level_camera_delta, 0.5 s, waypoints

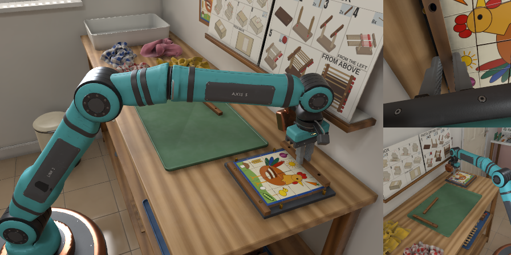R 335 596 746, 9 100 4, -93 10 -36, 17. Camera 646, 0 55 84, 100 0 0

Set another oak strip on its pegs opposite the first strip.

R512500504500500499498
